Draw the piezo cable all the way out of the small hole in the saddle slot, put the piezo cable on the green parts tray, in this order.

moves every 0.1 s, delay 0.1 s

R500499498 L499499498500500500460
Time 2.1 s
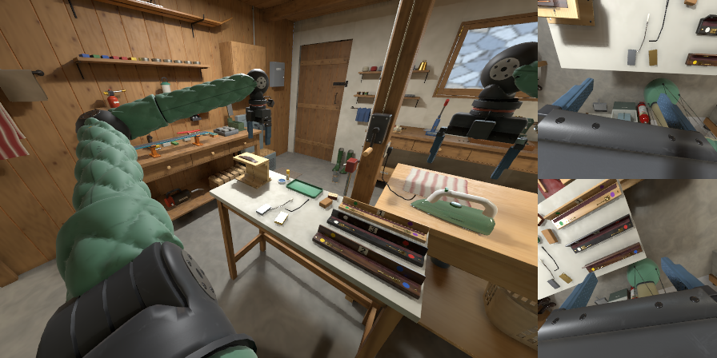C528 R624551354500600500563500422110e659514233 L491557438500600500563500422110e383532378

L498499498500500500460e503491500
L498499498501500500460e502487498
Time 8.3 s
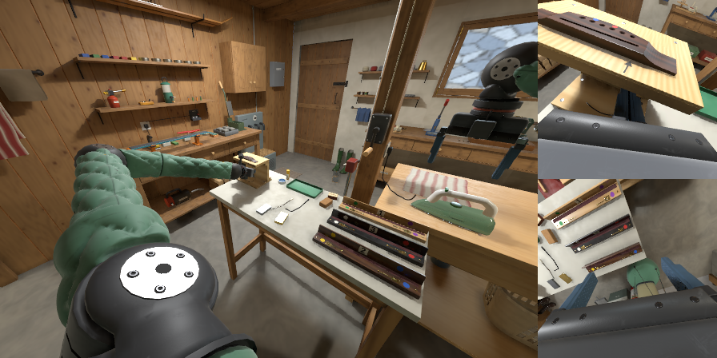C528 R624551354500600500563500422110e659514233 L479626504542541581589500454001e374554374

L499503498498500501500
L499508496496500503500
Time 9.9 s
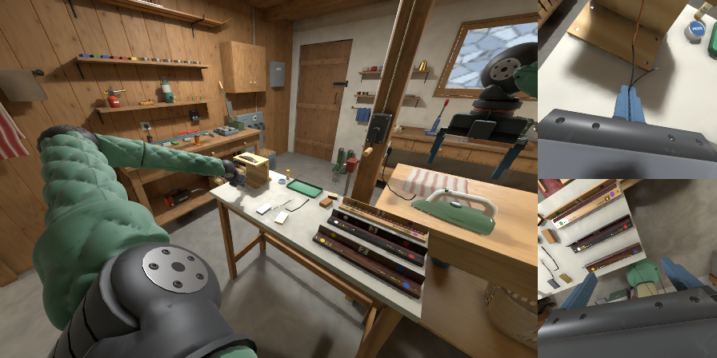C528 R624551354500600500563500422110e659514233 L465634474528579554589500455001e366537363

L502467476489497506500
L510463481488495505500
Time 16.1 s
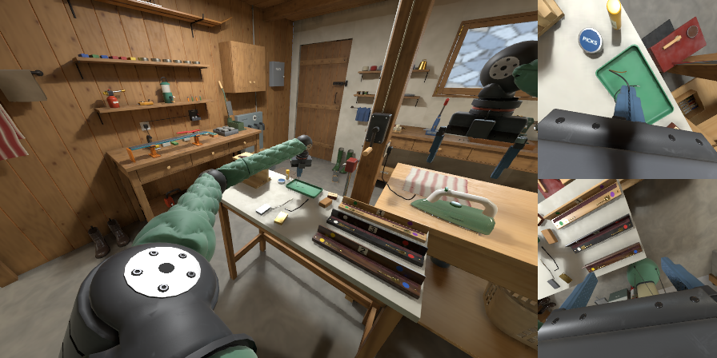C529 R623551354500600500563500423110e658513233 L548629487499597522600500505001e444591404

L518520488
R500498498 L520518486
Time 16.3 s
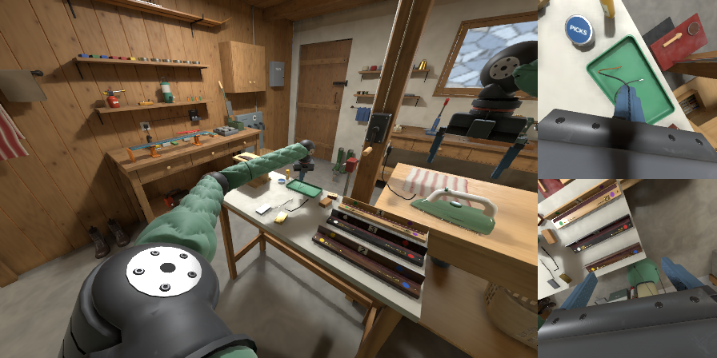C529 R623551354500600500563500423110e658513233 L552634485499597523600500505001e446594404

L520516486
L520515486e522510500
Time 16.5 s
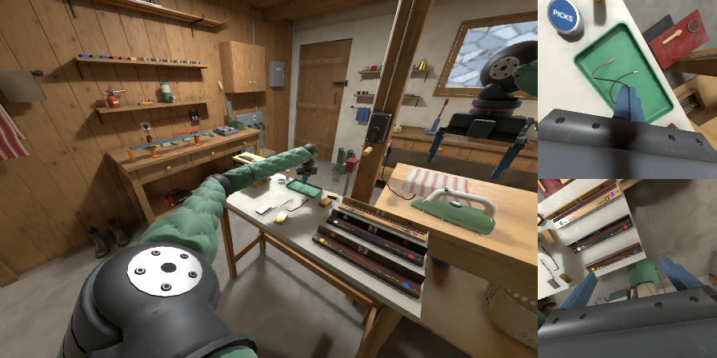C529 R623551354500600500563500423110e658513233 L556638482499597522600500505001e448596404

L520512487
L519509488
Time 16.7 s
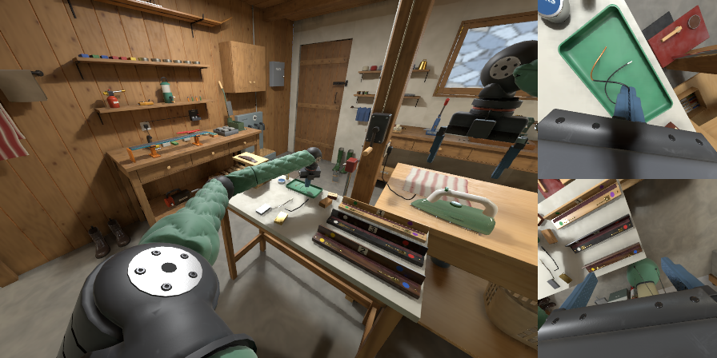C529 R623551354500600500563500422110e658513233 L561641480499597523600500505001e451597404

R499498498 L515507489
L509503492
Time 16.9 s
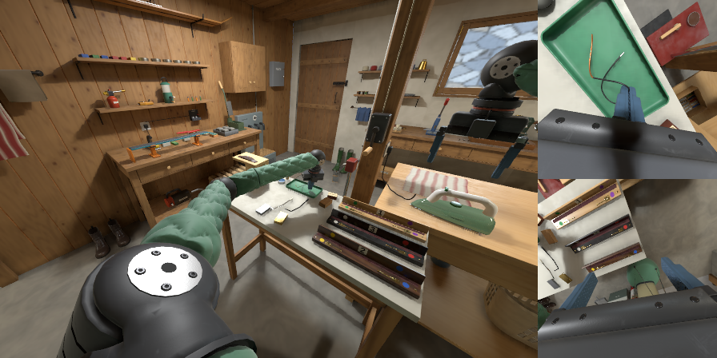C529 R623551354500600500563500422110e658513233 L564643478499597523600500505001e453598404

L505500495
L501498498
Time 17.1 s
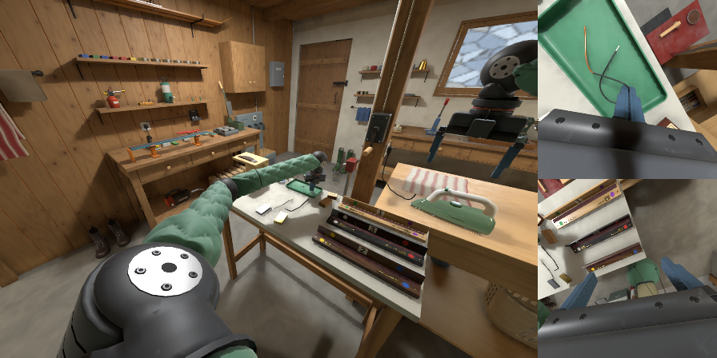C529 R623551354500600500563500422110e658513233 L565644477499597523600500505001e454599403

hold
hold
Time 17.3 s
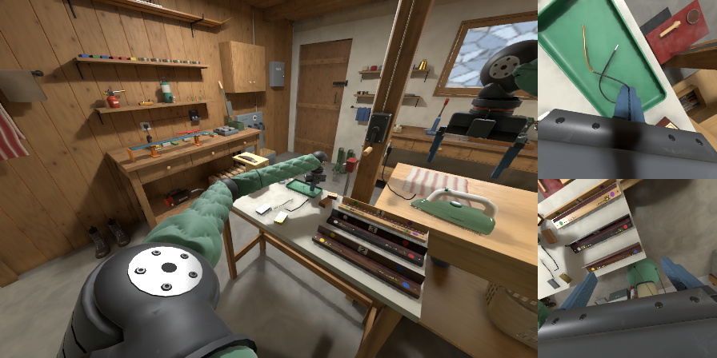C529 R623551354500600500563500422110e658513233 L565644477499597523600500505001e454599403

hold
L500498499500500500527
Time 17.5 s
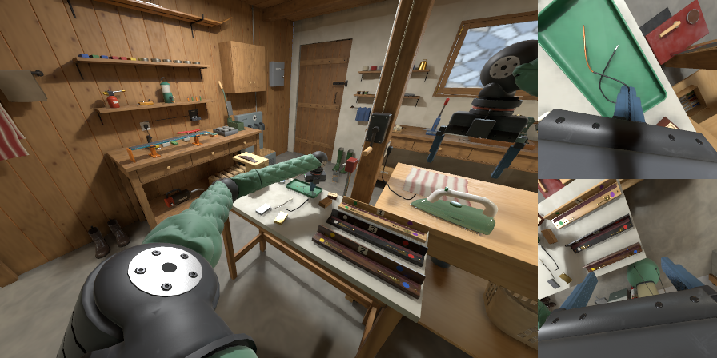C529 R623551354500600500563500422110e658513233 L565644477499597523600500505001e454599403

hold
hold
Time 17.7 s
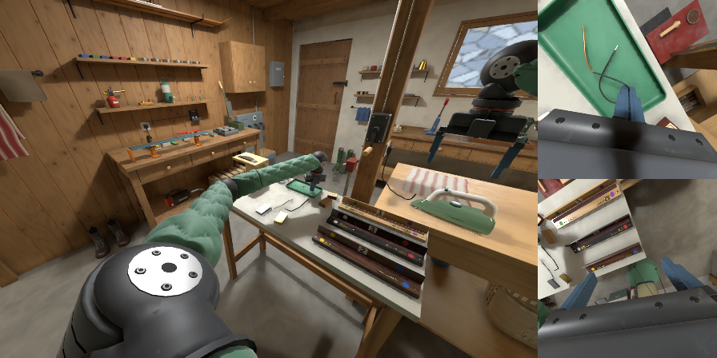C529 R623551354500600500563500422110e658513233 L565644477499597522600500505019e454599403

hold
hold
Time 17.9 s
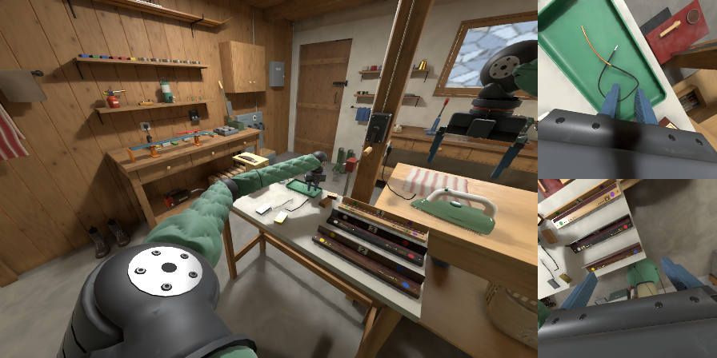C529 R623551354500600500563500422110e658513233 L565644477499597522600500505028e454599403

hold
L500496498
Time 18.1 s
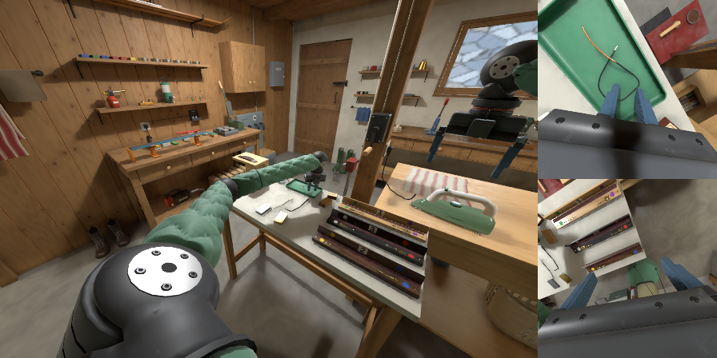C529 R623551354500600500563500422110e658513233 L565644477499597522600500505028e454599403

L500495498
R500499498 L500489498
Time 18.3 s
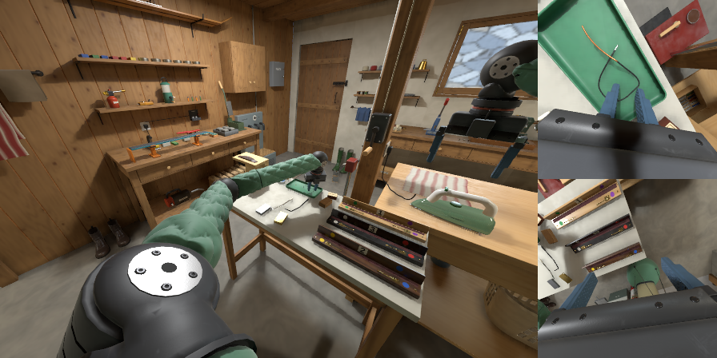C529 R623551354500600500563500422110e658513233 L565643477499597522600500505028e454599403

L499481497
L499473497
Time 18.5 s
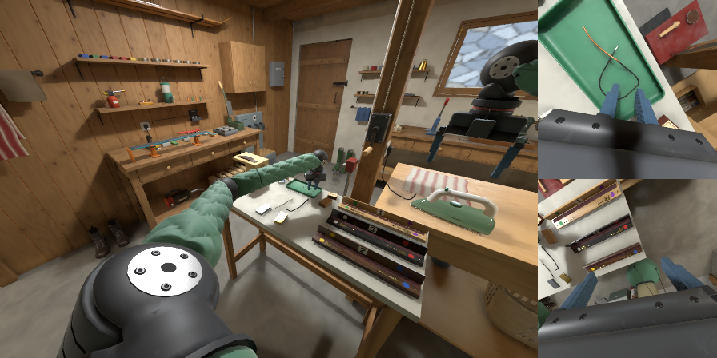C529 R623551354500600500563500422110e658513233 L565640476499597523600500505028e454598404

L500467496
L501462495
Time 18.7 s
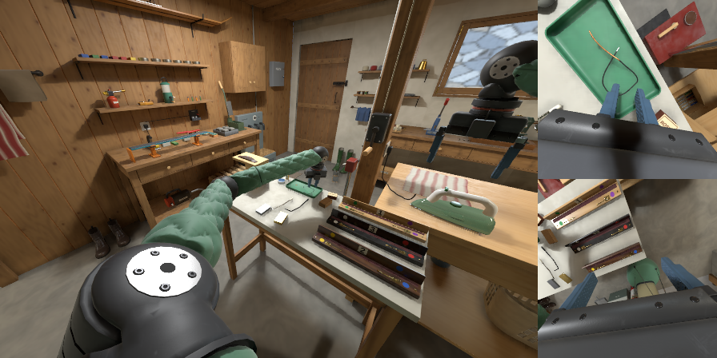C529 R623551354500600500563500422110e658513233 L565634476499597523600500505028e454596404

L500460493e510487504
L500459493
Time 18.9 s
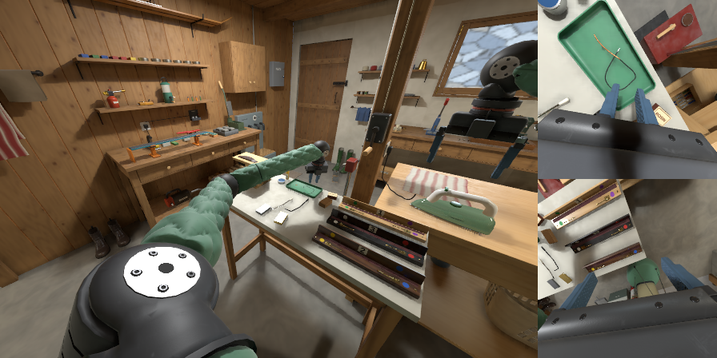C529 R623551354500600500563500422110e658513233 L565626475499597522600500505028e454593405

L500459493
L500467493
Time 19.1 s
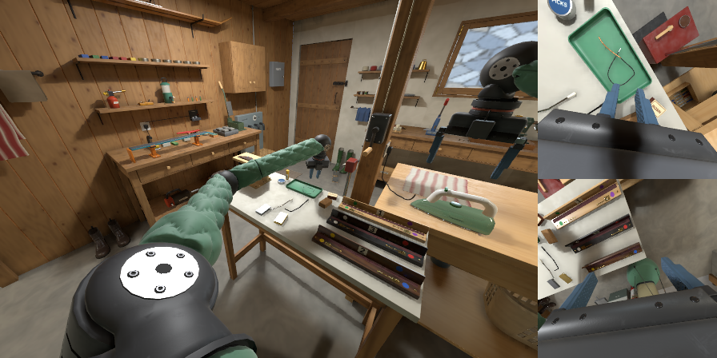C528 R623551354500600500563500422110e658514233 L565618474499597523600500505028e454590406

L500478495
L500489497
